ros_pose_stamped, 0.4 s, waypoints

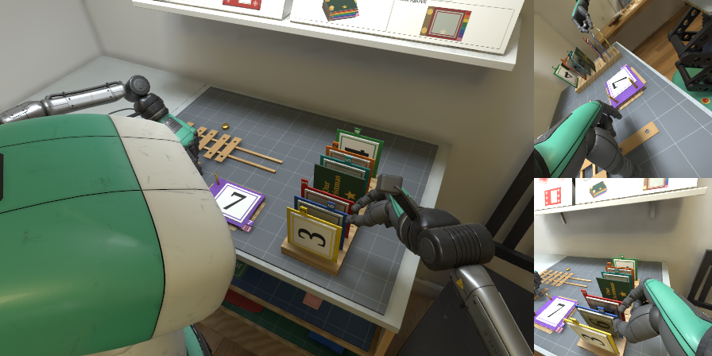R 481 6 167, -27 61 -74, 91 42 1, 5, tips 15 33 125, 15 61 126, 6 44 74, -10 40 66, -21 39 60. L 336 459 41, 0 1 -100, -42 91 1, 61, tips 15 5 125, 15 -98 126, 6 -44 74, -10 -41 66, -22 -39 59. Base. Camera 142 -237 667, 38 59 -71, 81 -59 -6
right_pose: {position: {x: 0.4810, y: 0.0063, z: 0.1670}, orientation: {x: -0.500, y: -0.788, z: -0.198, w: 0.299}}
right_gripper: {position: 0.0046}
right_thumb: {thumb_x: 0.0152, thumb_y: 0.0328, thumb_z: 0.1245}
right_index: {index_x: 0.0154, index_y: 0.0609, index_z: 0.1257}
right_middle: {middle_x: 0.0058, middle_y: 0.0439, middle_z: 0.0742}
right_ring: {ring_x: -0.0098, ring_y: 0.0403, ring_z: 0.0658}
right_little: {little_x: -0.0214, little_y: 0.0392, little_z: 0.0598}
left_pose: {position: {x: 0.3356, y: 0.4593, z: 0.0406}, orientation: {x: -0.215, y: 0.977, z: 0.004, w: 0.001}}
left_gripper: {position: 0.0607}
left_thumb: {thumb_x: 0.0153, thumb_y: 0.0049, thumb_z: 0.1248}
left_index: {index_x: 0.0149, index_y: -0.0981, index_z: 0.1255}
left_middle: {middle_x: 0.0060, middle_y: -0.0435, middle_z: 0.0743}
left_ring: {ring_x: -0.0098, ring_y: -0.0407, ring_z: 0.0656}
left_little: {little_x: -0.0216, little_y: -0.0394, little_z: 0.0592}
base: {forward: 0.0000, left: 0.0000, turn_left: 0.000}

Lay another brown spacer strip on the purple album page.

right_gripper: {position: 0.0038}
right_thumb: {thumb_x: 0.0152, thumb_y: 0.0330, thumb_z: 0.1245}
right_index: {index_x: 0.0153, index_y: 0.0609, index_z: 0.1256}
right_middle: {middle_x: 0.0067, middle_y: 0.0434, middle_z: 0.0735}
right_little: {little_x: -0.0212, little_y: 0.0392, little_z: 0.0599}
left_pose: {position: {x: 0.3350, y: 0.4592, z: 0.0407}, orientation: {x: -0.216, y: 0.976, z: 0.000, w: -0.001}}
left_gripper: {position: 0.0357}
left_thumb: {thumb_x: 0.0153, thumb_y: -0.0132, thumb_z: 0.1106}
left_index: {index_x: 0.0162, index_y: -0.0784, index_z: 0.1079}
left_middle: {middle_x: 0.0057, middle_y: -0.0435, middle_z: 0.0745}
left_ring: {ring_x: -0.0098, ring_y: -0.0401, ring_z: 0.0661}
left_little: {little_x: -0.0211, little_y: -0.0397, little_z: 0.0584}
base: {forward: -0.0001, left: 0.0000, turn_left: 0.000}
